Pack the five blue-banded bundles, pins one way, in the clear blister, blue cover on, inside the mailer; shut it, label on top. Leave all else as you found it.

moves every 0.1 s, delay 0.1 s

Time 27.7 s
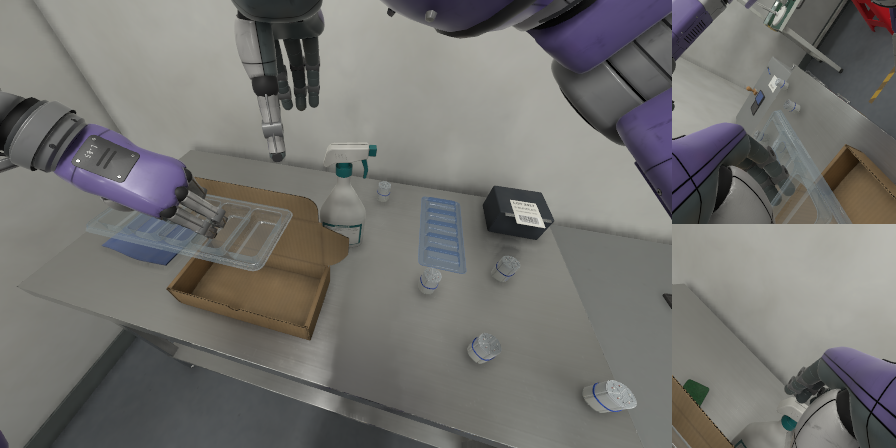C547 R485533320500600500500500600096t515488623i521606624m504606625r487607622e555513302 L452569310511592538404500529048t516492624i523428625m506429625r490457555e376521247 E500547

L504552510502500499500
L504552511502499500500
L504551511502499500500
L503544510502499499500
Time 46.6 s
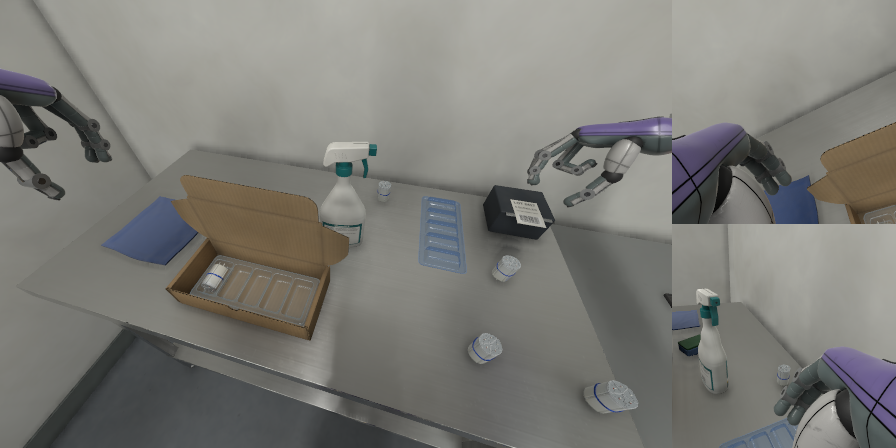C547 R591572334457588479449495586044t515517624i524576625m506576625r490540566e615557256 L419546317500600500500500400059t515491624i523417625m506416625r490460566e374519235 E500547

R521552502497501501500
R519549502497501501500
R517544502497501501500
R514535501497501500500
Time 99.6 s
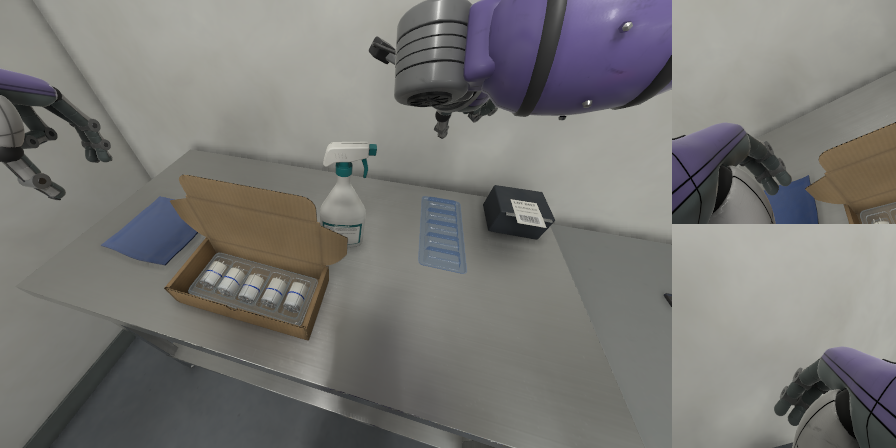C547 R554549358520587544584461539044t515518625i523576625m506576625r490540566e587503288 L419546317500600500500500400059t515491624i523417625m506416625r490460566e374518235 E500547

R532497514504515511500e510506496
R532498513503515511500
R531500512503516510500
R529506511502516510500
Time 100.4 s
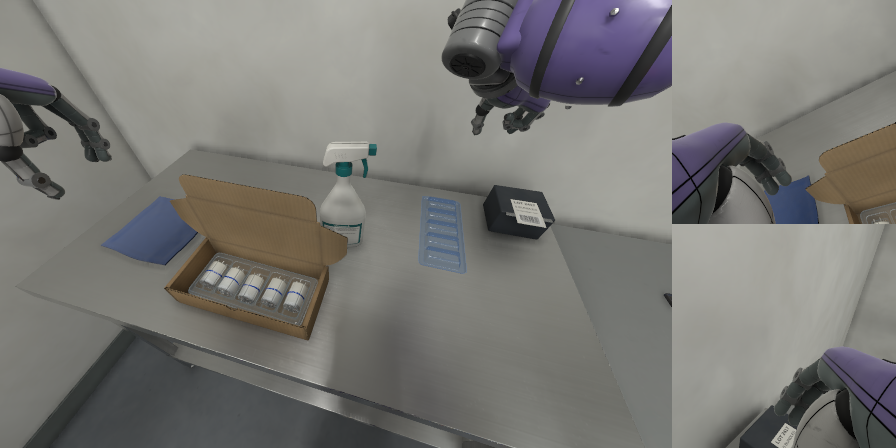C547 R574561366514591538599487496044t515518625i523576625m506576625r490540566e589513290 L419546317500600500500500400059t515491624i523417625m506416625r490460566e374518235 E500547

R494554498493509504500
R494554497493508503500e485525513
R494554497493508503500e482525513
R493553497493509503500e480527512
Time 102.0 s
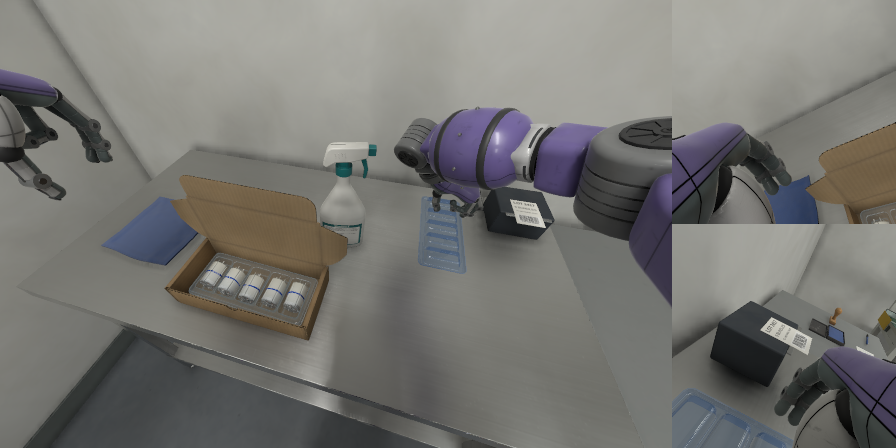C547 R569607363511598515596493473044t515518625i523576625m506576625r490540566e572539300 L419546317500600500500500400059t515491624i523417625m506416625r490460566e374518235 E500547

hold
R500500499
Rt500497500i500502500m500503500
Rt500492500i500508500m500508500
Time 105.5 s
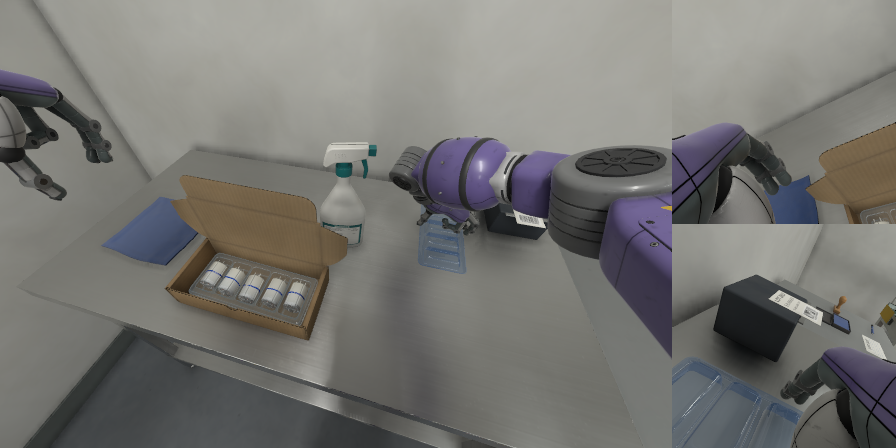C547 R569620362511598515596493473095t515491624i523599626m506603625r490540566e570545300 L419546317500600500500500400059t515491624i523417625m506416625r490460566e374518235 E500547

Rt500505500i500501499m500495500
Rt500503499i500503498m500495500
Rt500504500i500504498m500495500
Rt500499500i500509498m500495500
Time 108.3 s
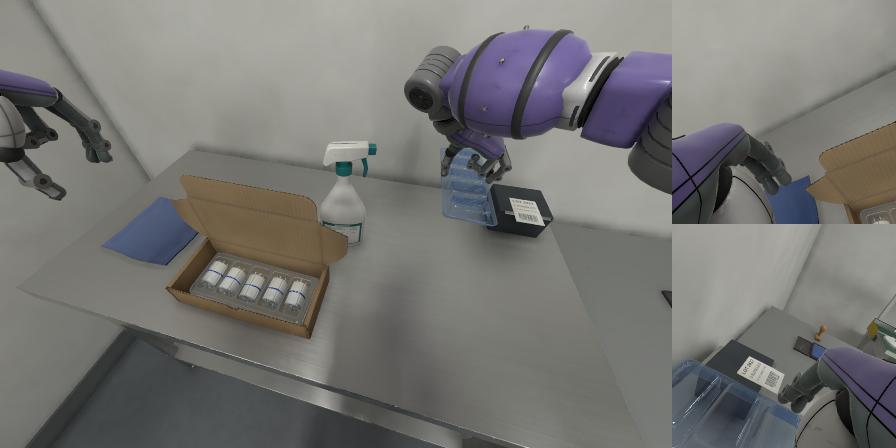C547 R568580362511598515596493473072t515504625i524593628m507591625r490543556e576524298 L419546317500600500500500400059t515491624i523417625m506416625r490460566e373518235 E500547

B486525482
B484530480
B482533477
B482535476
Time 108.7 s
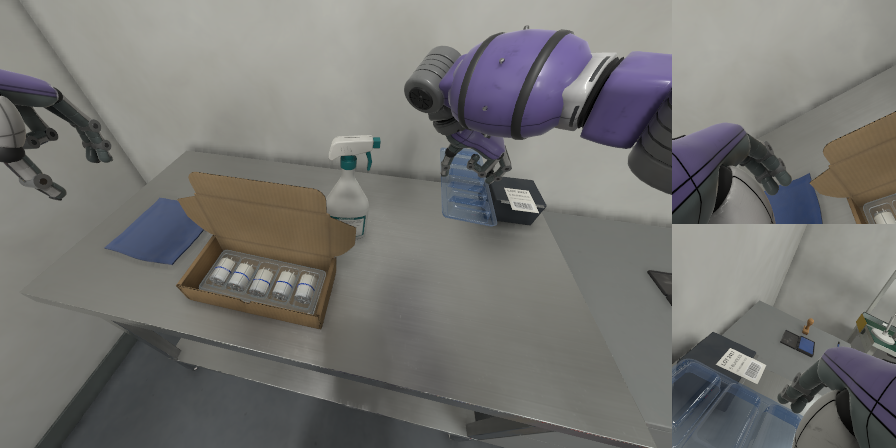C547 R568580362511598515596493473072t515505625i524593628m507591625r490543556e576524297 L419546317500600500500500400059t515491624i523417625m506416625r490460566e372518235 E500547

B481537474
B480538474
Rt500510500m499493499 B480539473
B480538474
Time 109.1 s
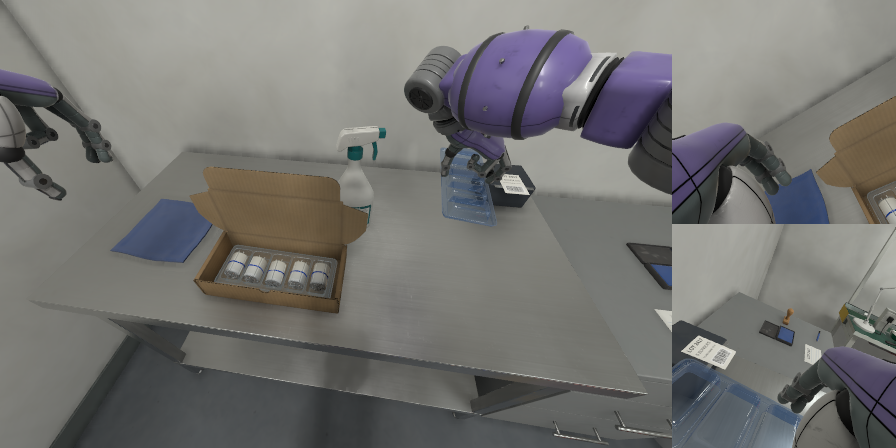C547 R569580362511598515596493473072t515505625i524593628m507591625r490543556e576524297 L419546317500600500500500400059t515491624i523417625m506416625r490460566e372518235 E500547

B481537475
B483533477
B484530478
B486526481
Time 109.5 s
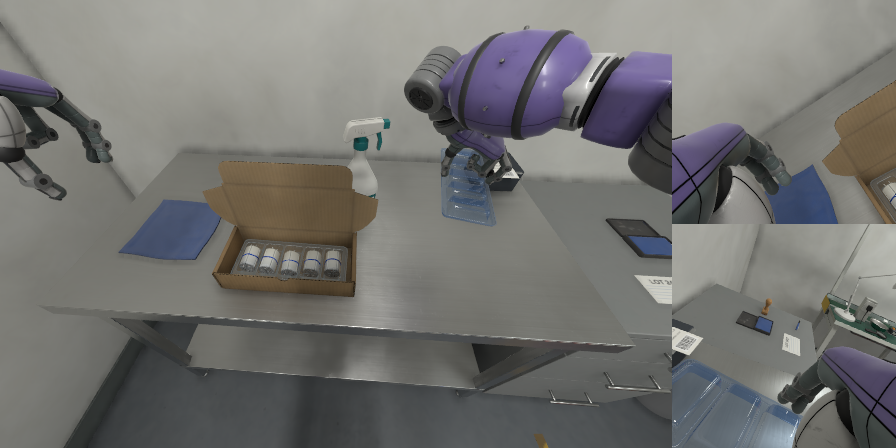C547 R569580362511598515596493473072t515505625i524593628m506591625r490543556e577524297 L419546317500600500500500400059t515491624i523417625m506416625r490460566e373518235 E500547

B488522485
B491517488
B494512492
B497506496
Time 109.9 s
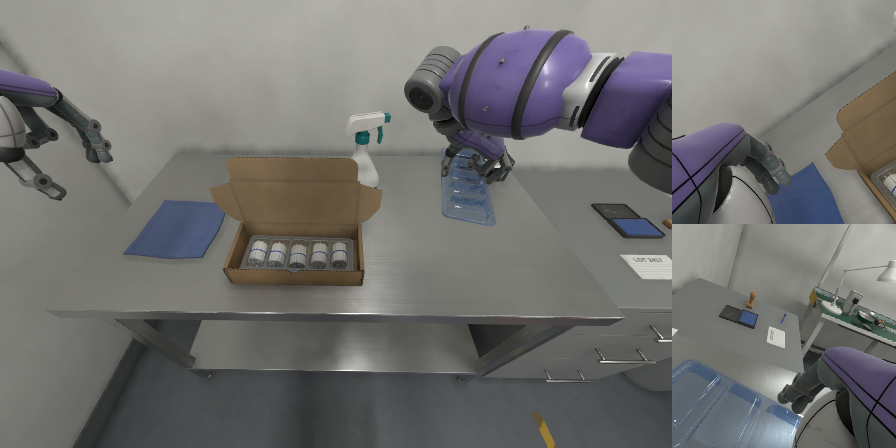C547 R569579362512598515596493473072t515505625i524593628m506591625r490543556e577524298 L419546317500600500500500400059t515491624i523417625m506416625r490460566e374518236 E500547

hold
hold
R498488500500498500500e499488499
R494474499500496500500e498474497
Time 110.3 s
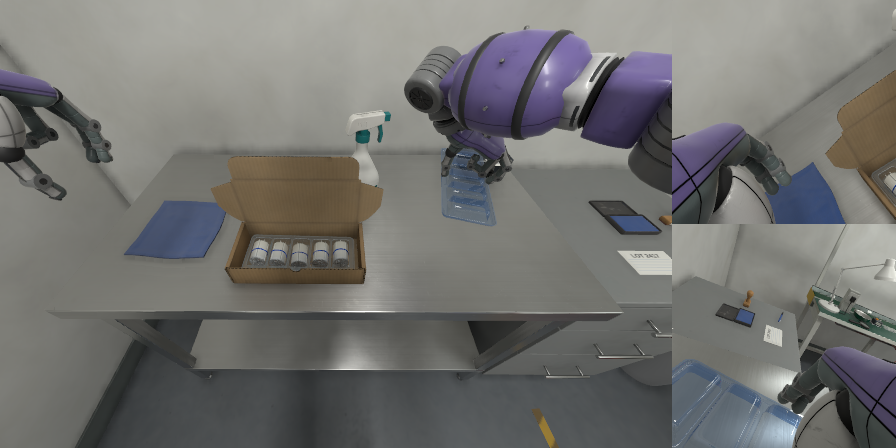C547 R568580362511598515596493473072t515505625i524593628m506591625r490543556e577522298 L419546317500600500500500400059t515491624i523417625m506416625r490460566e374518235 E500547

R490460498500495500500e496464495 Le500499499
R489454497500494500500e494461493
R489449497500493500500e495465492
R489448497500493500500e497475493
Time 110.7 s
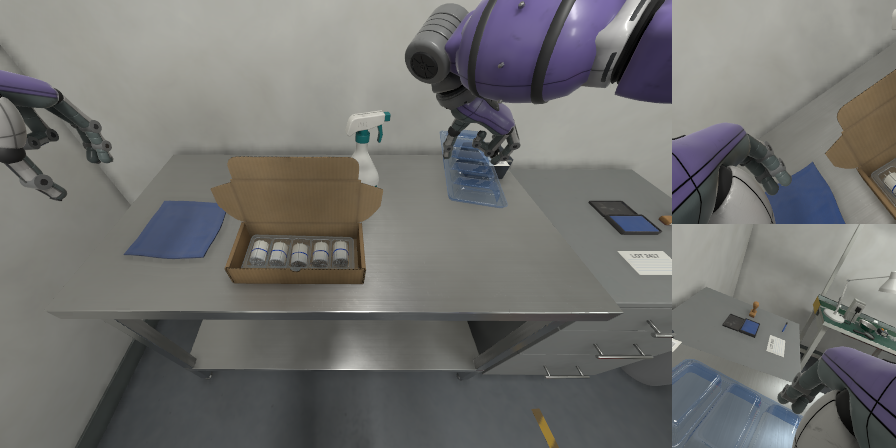C547 R565562361510598516598493481072t515505625i524593628m506591625r490543556e575507296 L419547317500600500500500400059t515491624i523417625m506416625r490460566e374518235 E500547

R487449497499492500500e496479493
R483449496499490500500e495477491
R477458492500486500500e497477490
R472470488500483500500e500481490
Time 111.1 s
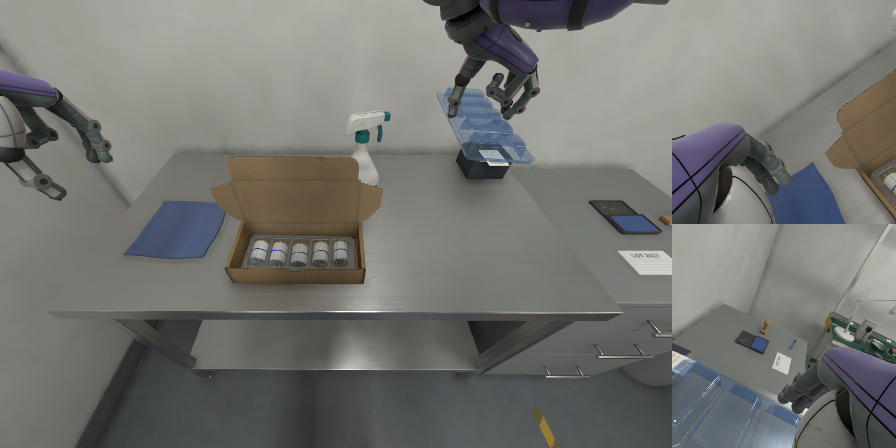C547 R558541359508598517600493495072t515505625i524593628m506591625r490543556e574498292 L419546317500600500500500400059t515491624i523417625m506416625r490460566e374518235 E500547

R469483486500482500500e502487492
R468494485500481501500e503491494
R468499485500481501500
R468500485499482500500
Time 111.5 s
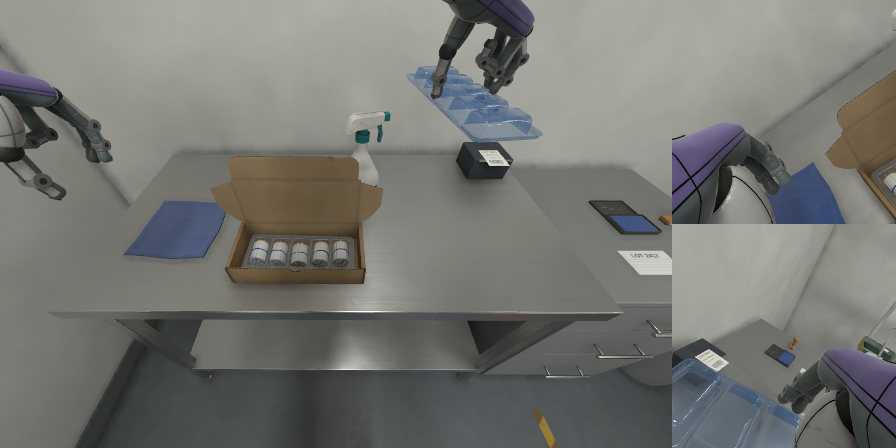C547 R545535353503598519597493521072t515505625i524593628m506591625r490543556e575493289 L419546317500600500500500400059t515491624i523417625m506416625r490460566e374518235 E500547

R468500485500482500500
R468500485500481500500
R468500485500481501500
R469500485499481501500
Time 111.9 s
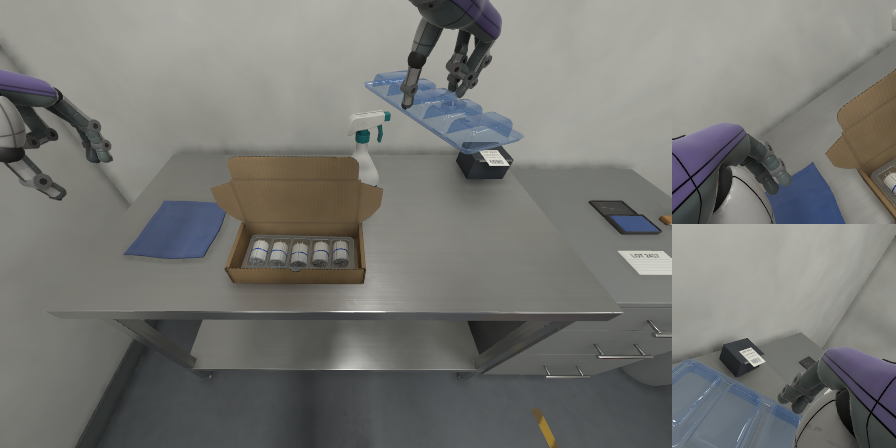C547 R531535347498598519588492547072t515505625i524593628m506591625r490543556e575492288 L419546317500600500500500400059t515491624i523417625m506416625r490460566e374518235 E500547

R469500485499481500500e497495498
R468500485500482500500e495494498
R468500485500482500500e495496500
R467500485499481501500e495498501
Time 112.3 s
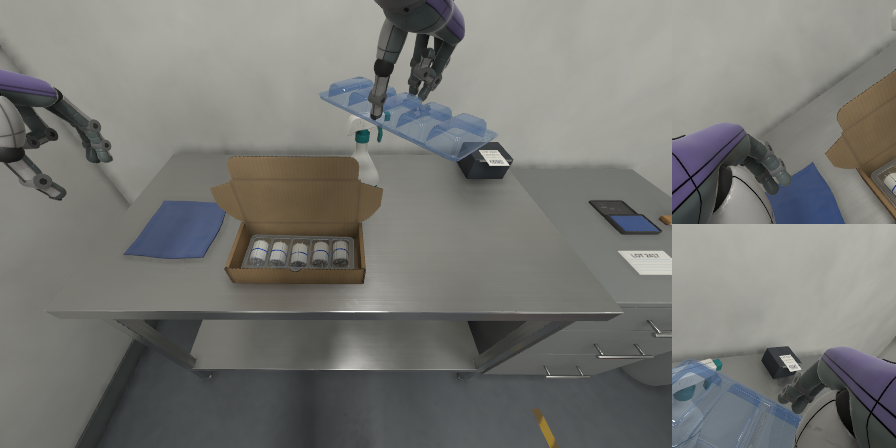C547 R517535340493598518572493569072t515505625i524593628m506591625r490543556e573490288 L419546317500600500500500400059t515491624i523417625m506416625r490460566e374518235 E500547

R468500486499481501500
R468500485500481500500i499503499m501493500
R468500485500481500500
R467501485500481501500
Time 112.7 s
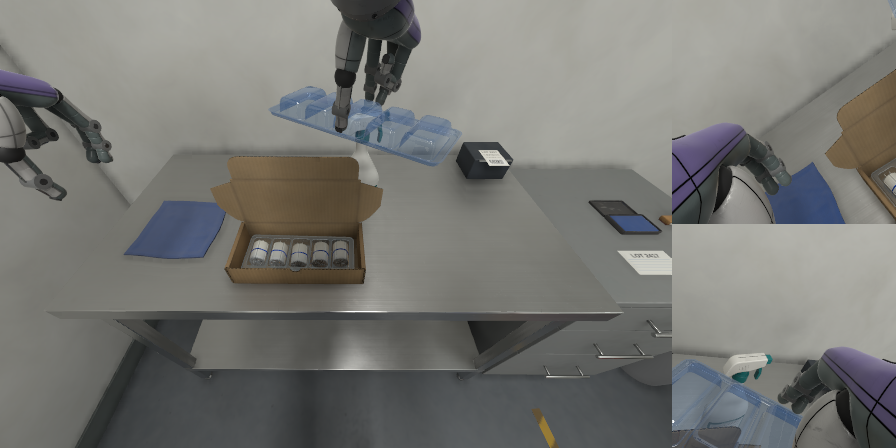C547 R503535334489598515550493586072t515505625i523593628m506591625r490543556e570490289 L419546317500600500500500400059t515491624i523417625m506416625r490460566e374518235 E500547

R468507487500481501500
R469514490500481500500e491505506
R474529495500484500500e491511509
R479543500500488500500e492519513
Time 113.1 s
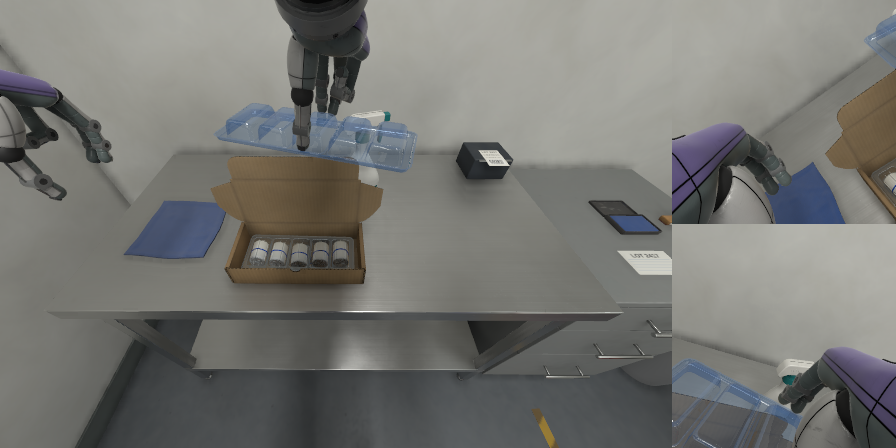C547 R490539329485598511525493597072t515505625i523593628m507591625r490543556e566493292 L419546317500600500500500400059t515491624i523417625m506416625r490460566e374518235 E500547

R486551505500492501500e494526515
R490553508500494501500e494528515
R492554508500495501500e494530514
R493553508500495500500e494531513
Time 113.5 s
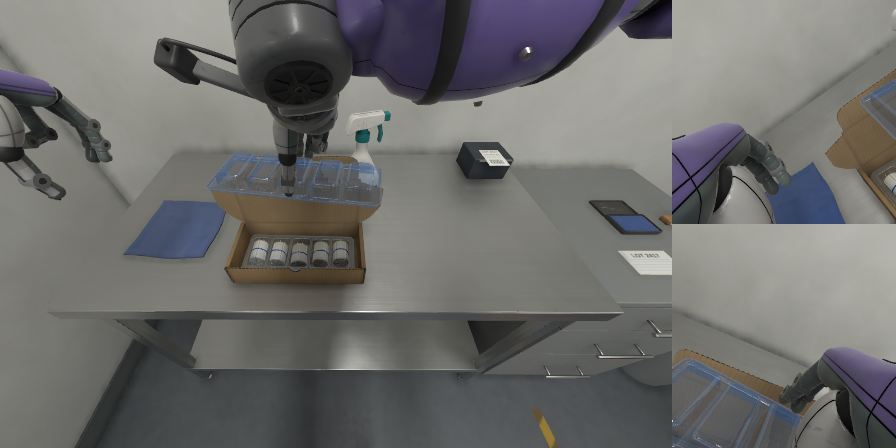C547 R484560331484598509513493599072t515505625i523593628m507591625r490543556e563504298 L419546317500600500500500400059t515491624i523417625m506416625r490460566e374518235 E500547

R493553509500496500500e492529511
R492552509500496500500
R493550508500496500500
R494544507500496501500
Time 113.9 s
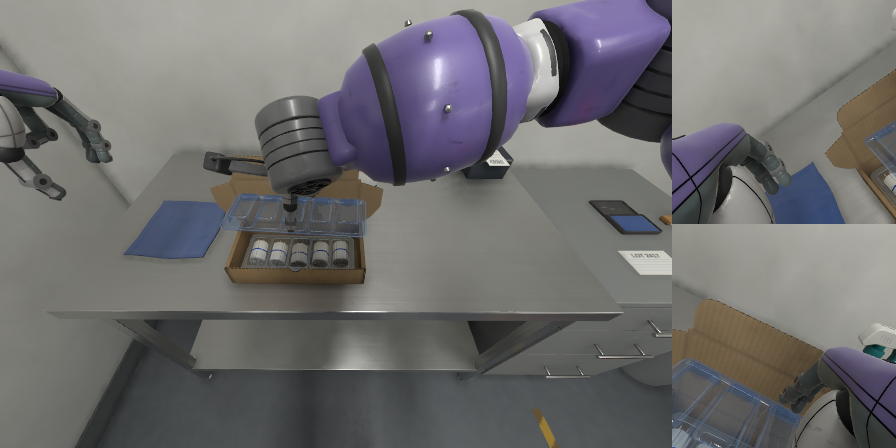C547 R481582334484598507507494600072t515505625i523593628m507591625r490543556e559517303 L419546317500600500500500400059t515491624i523417625m506416625r490460566e374518235 E500547

R496536506e494521504
R497525504501498500500t499510500i501503499
R498513502
hold
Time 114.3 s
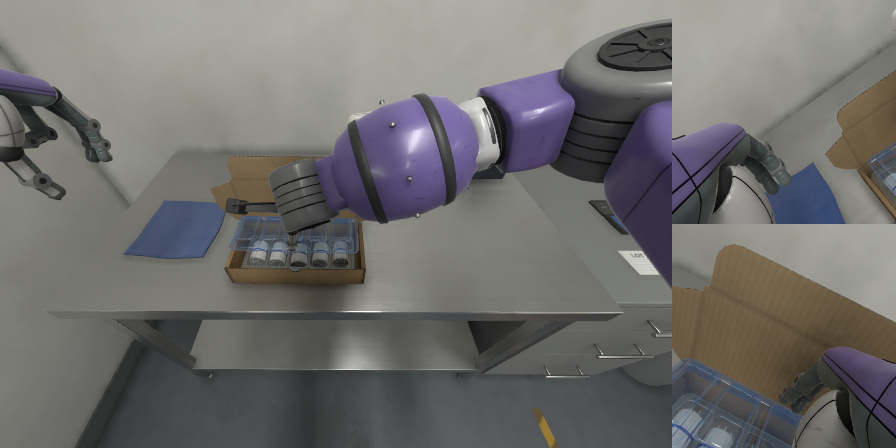C547 R479596337483598507503493600072t515505624i523593628m507591625r490543556e557524304 L419546317500600500500500400059t515491624i523417625m506416625r490460566e374518235 E500547

hold
hold
R500508503502501500500
R499518506505501500500
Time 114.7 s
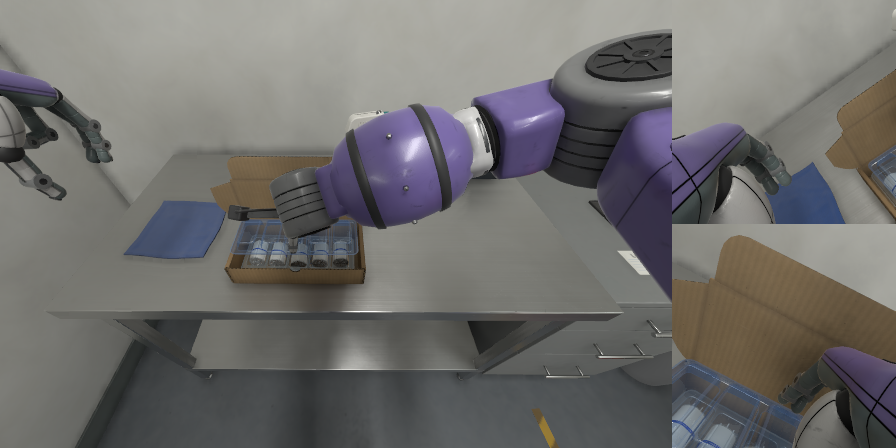C547 R479598337483598509503492600072t514505624i523593628m507591625r490543556e557525304 L419546317500600500500500400059t515491624i523417625m506416625r490460566e374518235 E500547

R499521505504501500500
R500519502502501500500t501510500m499492499
R500515501e495509501
R500513500500501500500e496507500
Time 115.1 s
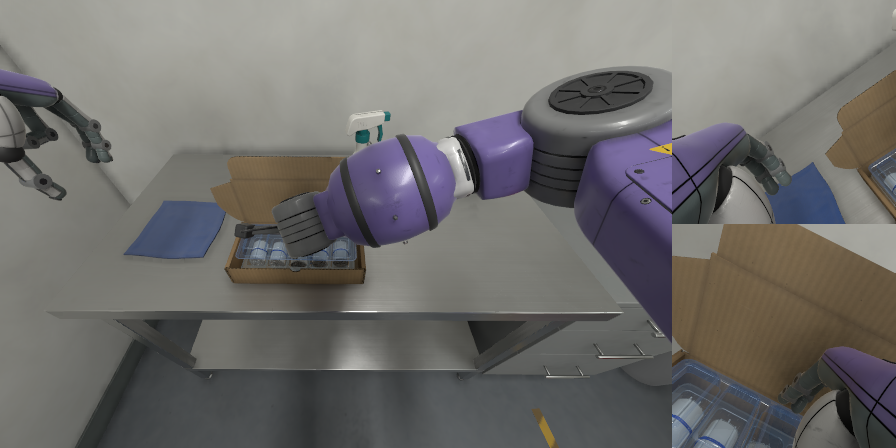C547 R478606339483598512504488599071t515505624i523593628m506590625r490543556e555531304 L419546317500600500500500400059t515491624i523417625m506416625r490460566e374518235 E500547

R500511501500502500500e496506500
R500510501
R500511500
R500508500e503513499
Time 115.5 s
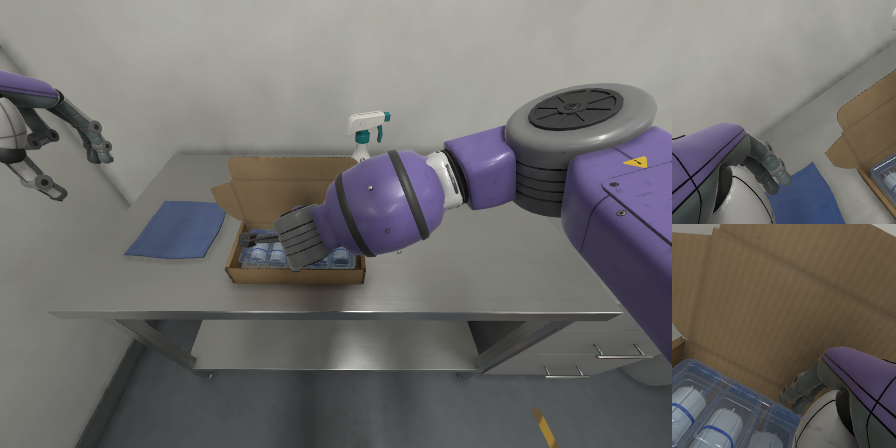C547 R478610339483598513506488599071t515505625i523593628m506590625r490543556e553534305 L419547317500600500500500400059t515491624i523417625m506416625r490460566e374518235 E500547

R500508500e504515499
R500508500e503513499
hold
hold
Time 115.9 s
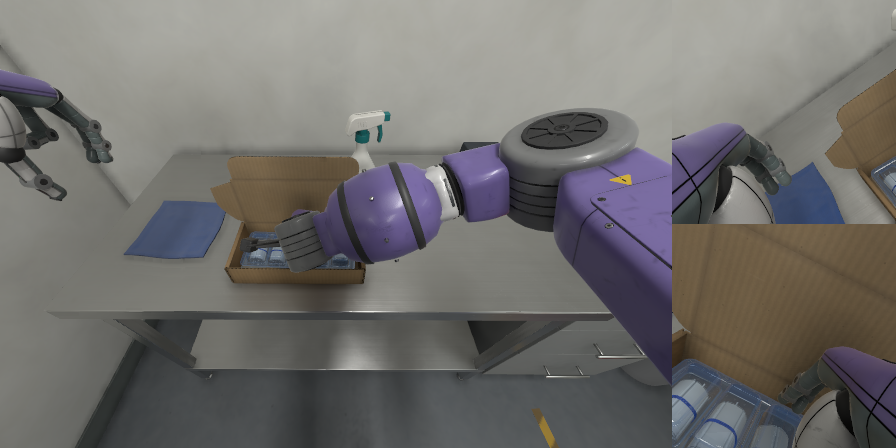C547 R478613339483598513506488599071t515505624i523593628m506590625r490543556e554539304 L419546317500600500500500400059t515491624i523417625m506416625r490460566e374518235 E500547

hold
R500500500
hold
hold
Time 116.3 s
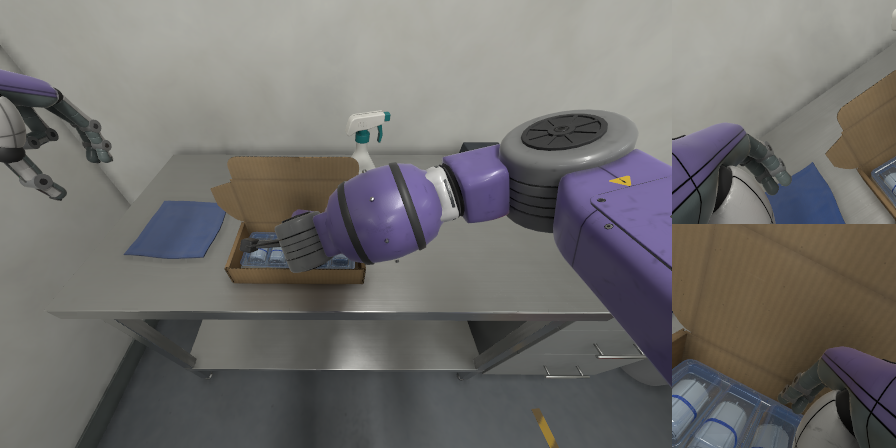C547 R478613339483598513506488599071t515505624i523593628m506590625r490543556e554539304 L419546317500600500500500400059t515491624i523417625m506416625r490460566e374518235 E500547

hold
Rt500509500i501505498m500494500 L500503500502503498500t500498500i500502500m500502500
Rt500504500i500501500m500498500 L500506499504507496500t500495500i500505500m500505500
R500502500t500499500m500501500 L499510499505510494500t500495500m500505500
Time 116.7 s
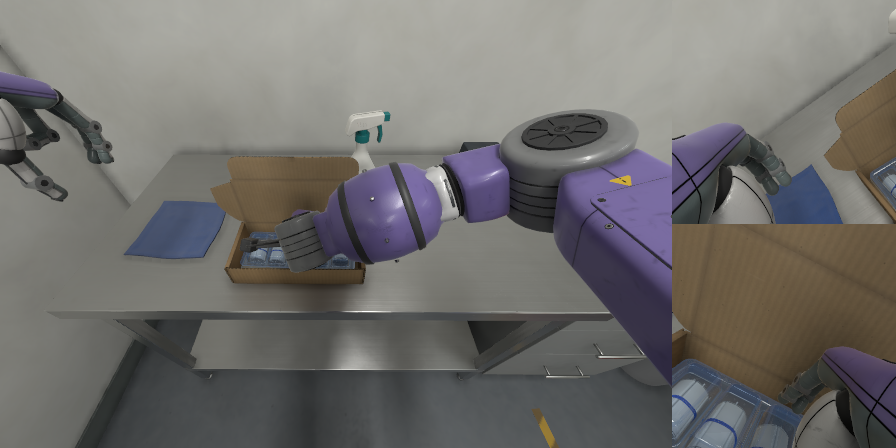C547 R478613339483598513506488599072t515505624i524593628m506591625r490543556e554539304 L419548317503600503495503400055t515489624i523419625m506418626r490460566e373524234 E500547

R500503499i500501500m500501500 L499511499507512493500t500495500i500505500m500505500
R500502499t500498500i500501500m500501500 L499513499508513493500t499500500i501500500m500501500
R500500499t500498500m500502500 L499514498508514493500t500494500i500503500m500503499
R500499499t500495500i500501500m500505500 L499514498507515492500t500499500i500502500m500501500
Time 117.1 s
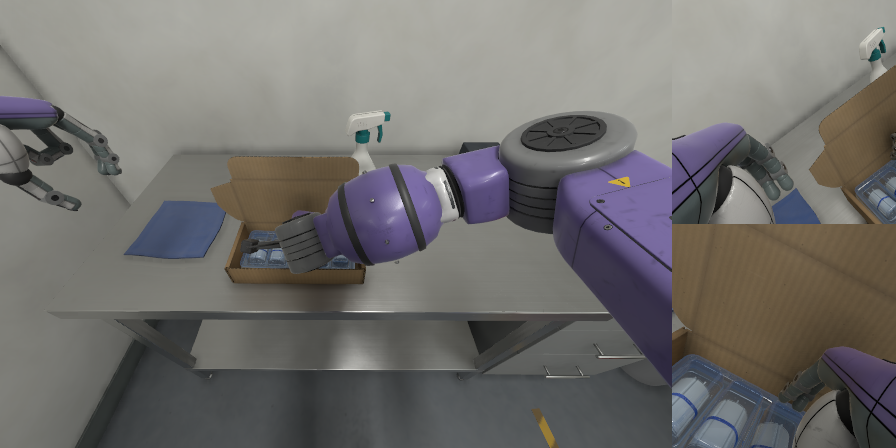C547 R478613339483598513506488599076t515502624i524595628m506593625r490543556e554539304 L420553317514598512477515404048t515485624i524422625m506422625r490460566e374545231 E500547

R500497499t500489499i500506498m500509500r500498505 L500514499507515492500t500495500i500503500m500503500
R500492499t500490500i500510497m500507500r500497506 L500514499507514492500t499500500i501500500m500500501
R500486499t500495500m500503500r500497507 L499514499507514492500t499500500i500499500
R500480499r500499505 L499514499508514492500t500501500i500499500m500499500
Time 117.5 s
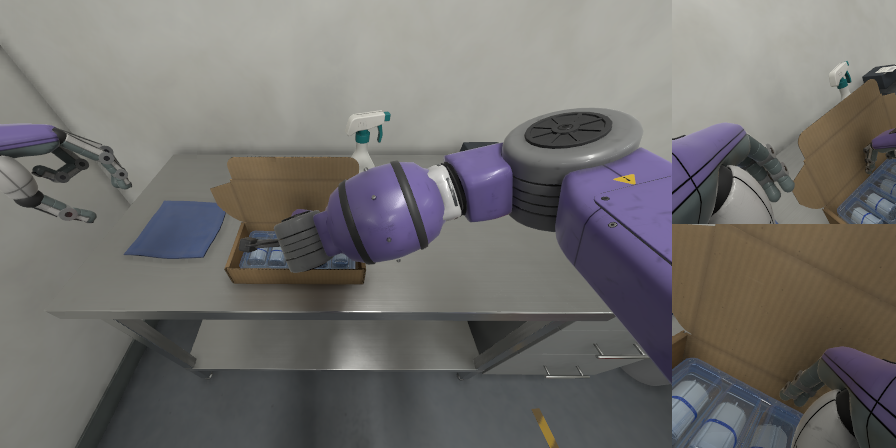C547 R478610338483598513506488599092t515493625i523601626m506600625r490540562e555537304 L420558316529594517460528413043t515482624i524424625m506424626r490460566e379561229 E500547

R500477499r500500504e504484500 L500514500508514492500
R500480499i500501500e502485500 L502515505508515492500
R500485499i500499500e501489500 L504515513508515493500
R500493500500500500500 L507516525507514494500
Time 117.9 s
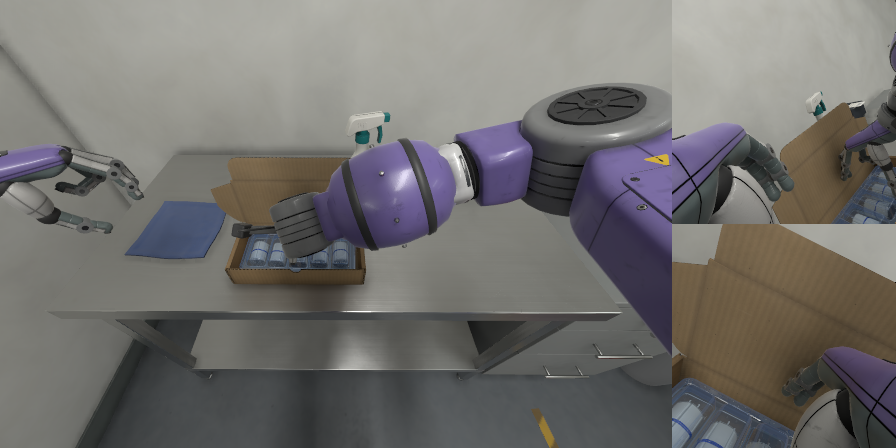C547 R479602338483598513506488599093t515493624i523602626m506601625r490540566e556532304 L421565319544588520447543427044t515482624i524423625m506423626r490460566e383571230 E500547

L509515536508514495500
L511515544508513497500
R500500500 L512514548507512498500
L514514549507511498500
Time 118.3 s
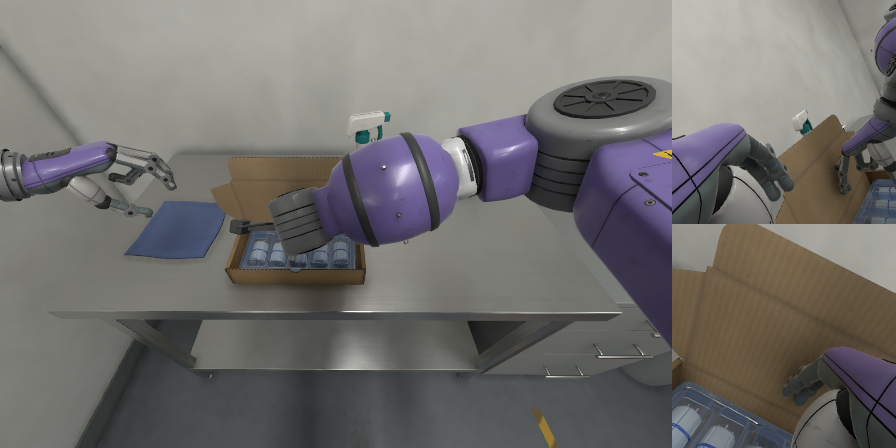C547 R478601338483598513506488599093t515493624i523601626m506601625r490540566e556532304 L426571336553583520437554444044t515483624i524423625m506423625r490460566e388572248 E500547

L514513549507511498500
L513512546507510498500
L512511542506509498500
L509509532505507499500
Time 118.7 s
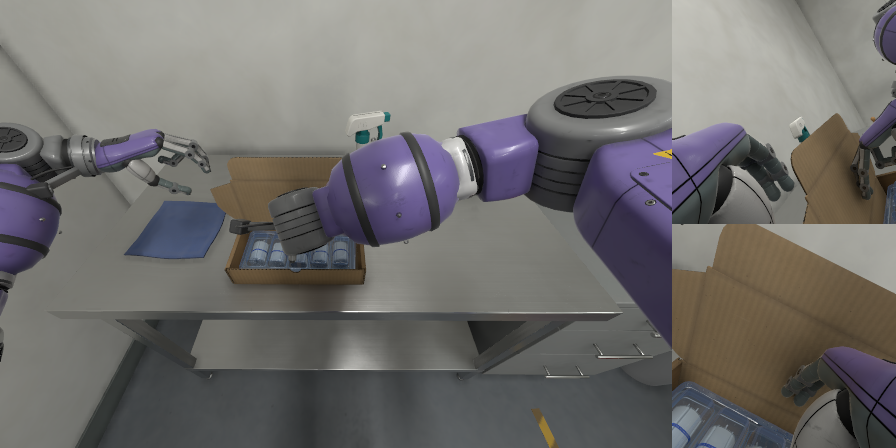C547 R478601338483598513506488599093t515493624i523601626m506601625r490540566e556532304 L432576355559578518432561460044t515483624i524423625m506423625r490460566e400571271 E500547

L507506522503504500500
L503503511502502500500
hold
L500500500
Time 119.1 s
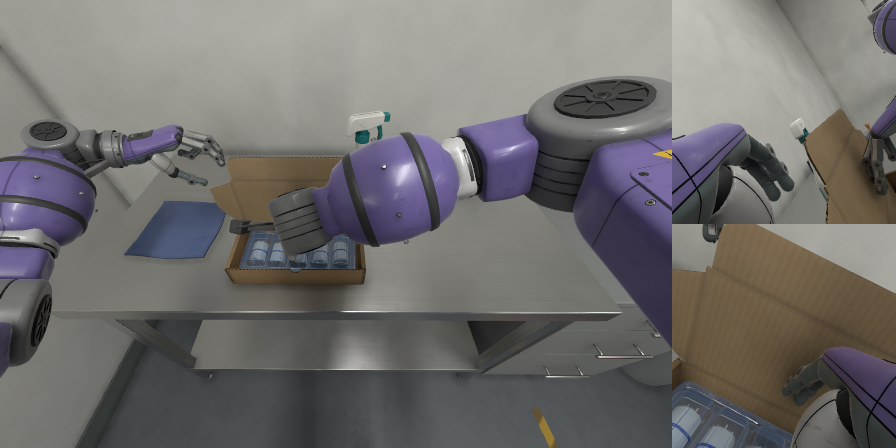C547 R478601338483598513506488599093t515493624i523601626m506601625r490540566e556532304 L434577361561577518430563465044t515483624i524423625m506423625r490460566e405568278 E500547

hold
R501500500t500503500i500497500m500497500
R506501501499498501500t500509500i500492500m500491500
R512502501498496501500t500512500i500489500m500488500
R516502501498496501500t500511500i500489500m500488500
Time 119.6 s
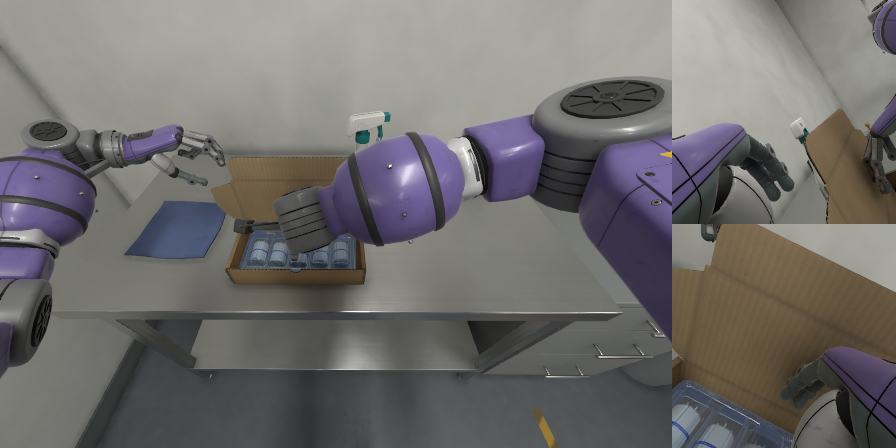C547 R481602338482598511503489599076t515501625i523593626m506592625r490540566e560532304 L434577361560578518430563465044t515483624i524423625m506423625r490460566e405568278 E500547

R517502500498496501500t500511500i500489500m501488500
R520502500497495502500t500512500i500489500m501488500e525496494
R524503501497493502500t500510500i500490500m500495500e530495492
R526503501497493502500t500503500i500496500m500495500e532496490
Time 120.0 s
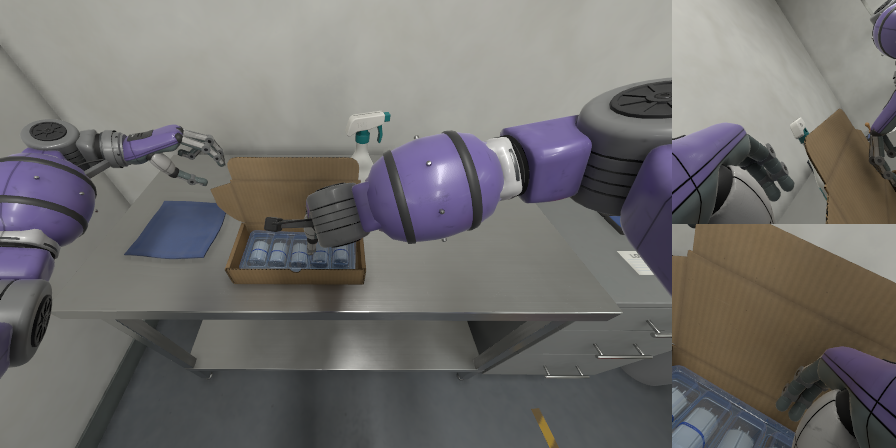C547 R489602338479598506496493600049t515515625i523579626m507579625r490540566e571530301 L434577361560578518430563465044t515483624i524423625m506423625r490460566e405568278 E500547

R524503501497493502500t500502500i500497500e530498489
R521504501497494502500t500502500e524498490
R517506500497495501500t500501500
R514506500498496501500t500501500 L500500500
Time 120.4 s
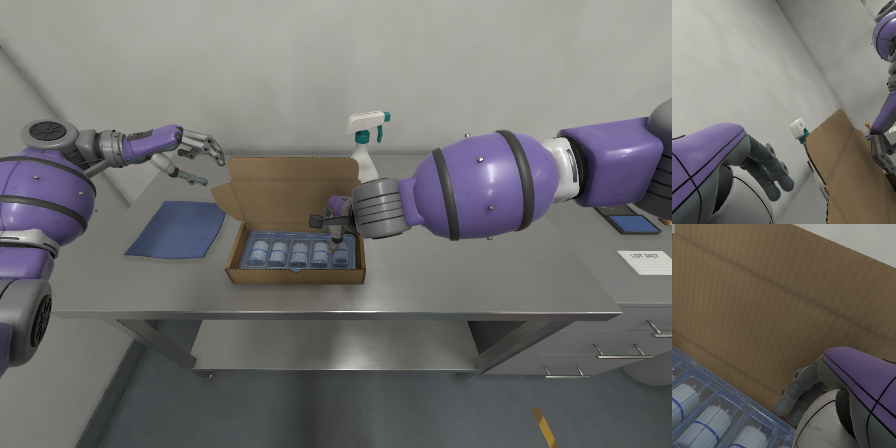C547 R498604338477597500487497599044t515517625i523576626m507576625r490540566e581530297 L434577361560578518430563465044t515483624i524423625m506423625r490460566e404568278 E500547

R514505501498497501500
R509506501
R503506501499499500500
R500506500
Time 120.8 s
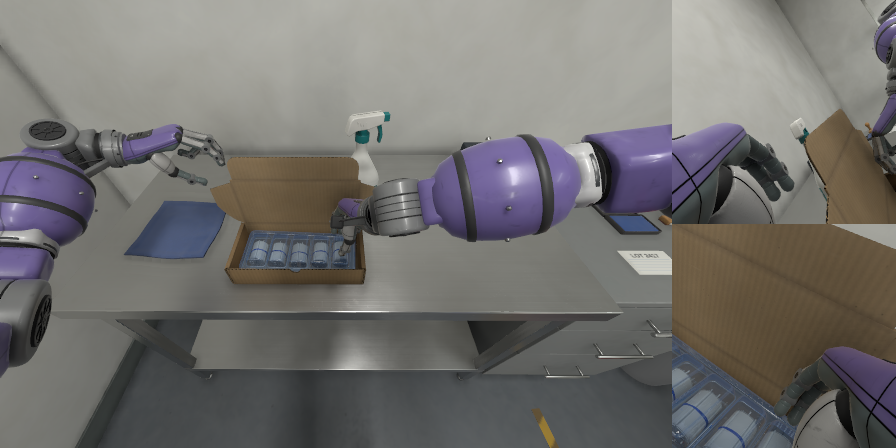C547 R502607338476597498484498599044t515517625i523576626m507576625r490540566e584531296 L434577361560578518430563465044t515483624i524423625m506423625r490460566e404568278 E500547

R500505500
hold
hold
R500500500
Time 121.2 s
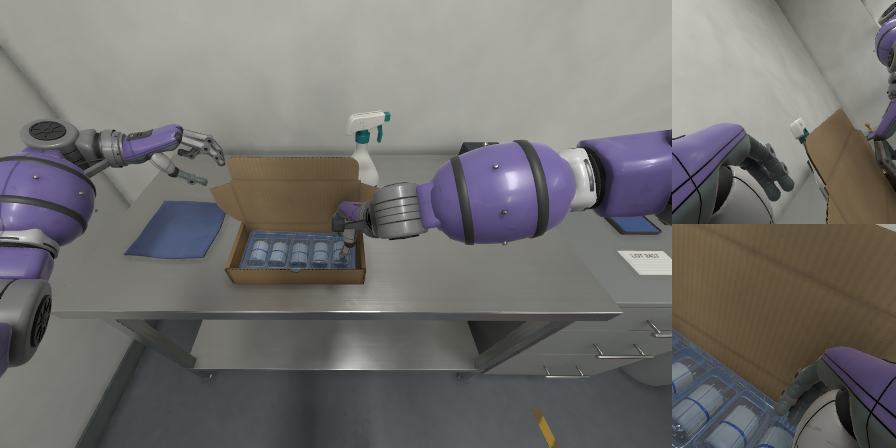C547 R502608338476597497484499599044t515517625i523576626m507576625r490540566e584532296 L434577361560578518430563465044t515483624i524423625m506423625r490460566e404568278 E500547

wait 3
R500501500
hold
R499501500
R499501501
R499501501500499500500
R499501501
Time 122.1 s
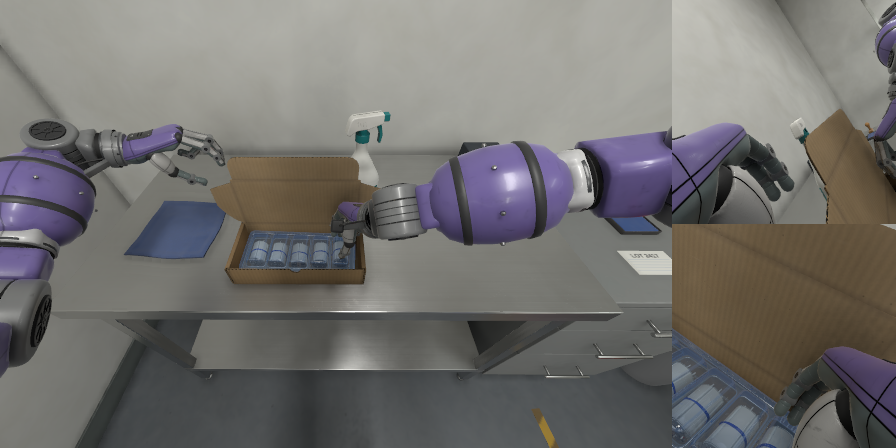C547 R501608338476597497483499599044t515517625i523576626m507576625r490540566e584532296 L434577361560578518430563465044t515483624i524423625m506423625r490460566e404568278 E500547

R499501502500499500500m499501501
R499500502500499500500
R499500501500499500500
R499501501500499500500
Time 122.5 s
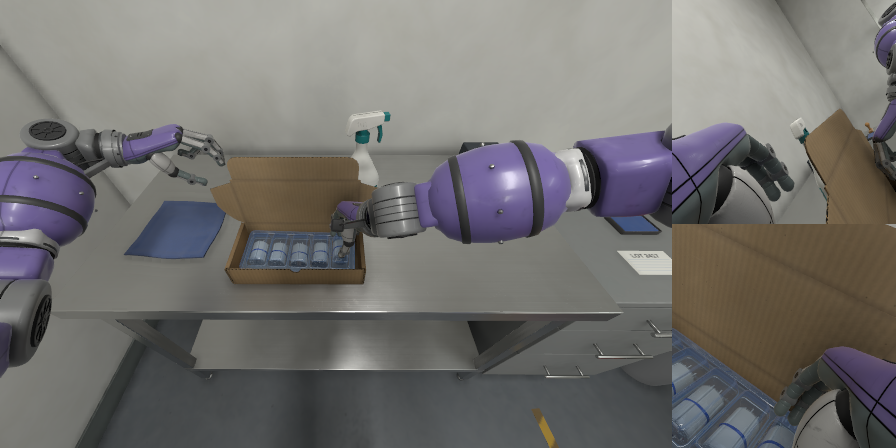C547 R501608339476597497482498598044t515517625i523576626m506577626r490540566e584532296 L434577361560578518430563465044t515483624i524423625m506423625r490460566e404568278 E500547

hold
Rm501500500
Rm501500499
hold
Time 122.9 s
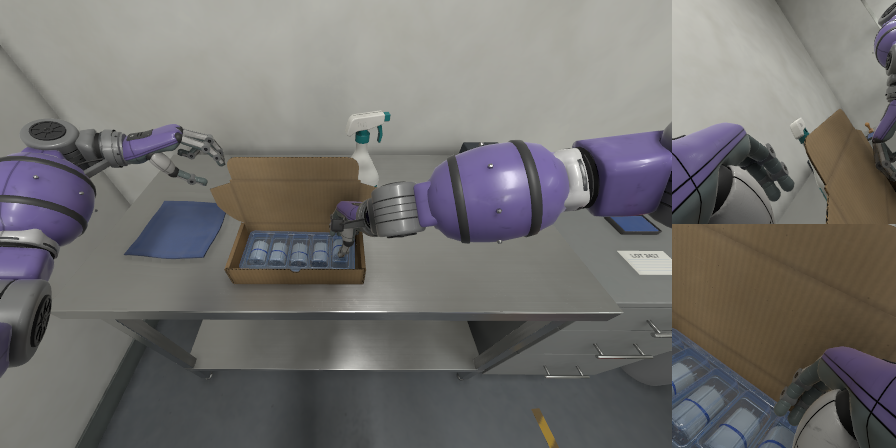C547 R501609339476597497481498598044t515517625i523576626m506576626r490540566e583532296 L434577361560578518430563465044t515483624i524423625m506423625r490460566e404568278 E500547

hold
hold
R500499497500502498500
R500498495501504497500
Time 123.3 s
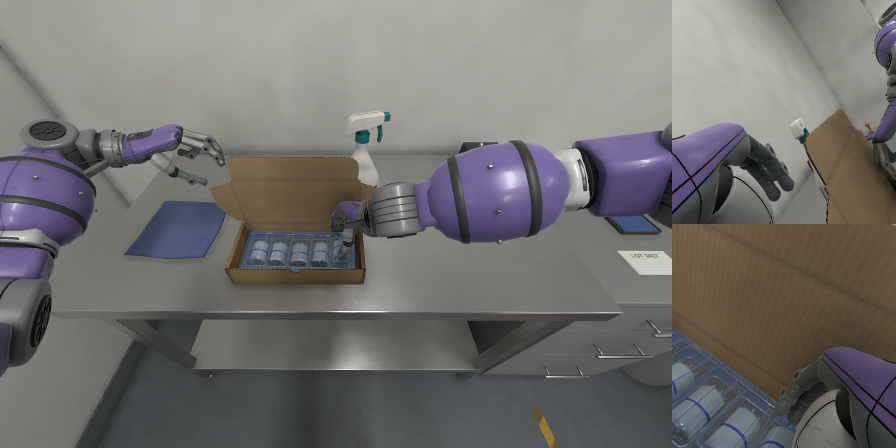C547 R501609339477597497483499598044t515517625i523576626m507577625r490540566e583532296 L434577361560578518430563465044t515483624i524423625m506423625r490460566e404568278 E500547

R499498494501506496500
R500498495501506495500
R500497494501506495500
R500497494502506495500
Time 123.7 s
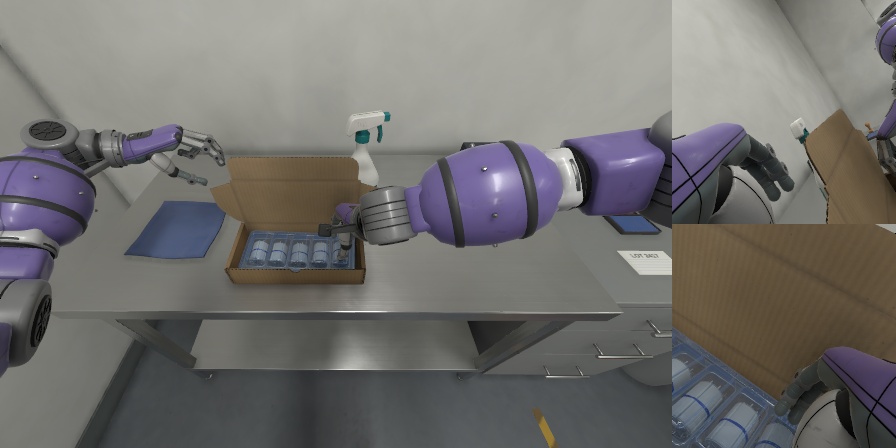C547 R501608336483599501491498600044t515517625i523576626m507577625r490540566e580532298 L434577361560578518430563465044t515483624i524423625m506423625r490460566e404568278 E500547

R500498492502505495500
R500498489501505495500
R500498478e494498502
R500500468501502499500e498500501
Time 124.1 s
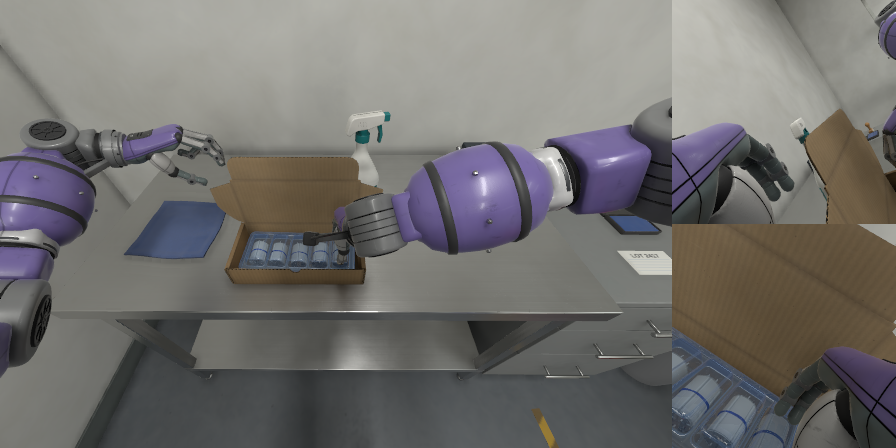C547 R501607331489599503497496600044t515517625i523576626m507577625r490540566e578531299 L434577361560578518430563465044t515483624i524423625m506423625r490460566e405568278 E500547

R500502466
R499504469501500500500
R499508483
R500514493
